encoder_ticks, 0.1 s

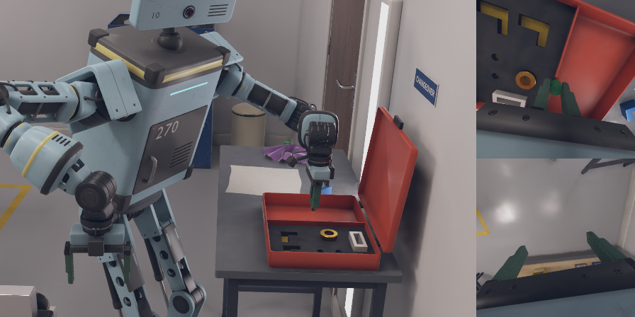R joints 43 107 -54 124 -92 59 -105, 275 -502 117, -1 -1 -100, 78 62 -1, 110. L joints 75 34 -62 102 -115 103 -84, 470 171 108, -1 0 -100, -61 80 0, 20. Torso joints 471. Base. Camera 1173 -1378 887, -50 79 -36, 84 54 4
2542,3265,1434,3459,998,2724,852,110,2897,2432,1344,3209,738,3217,1091,20,471,0,0,2048

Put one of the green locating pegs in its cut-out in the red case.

2542,3266,1433,3459,999,2722,851,110,2945,2314,1314,3069,714,3205,1059,0,471,0,0,2048
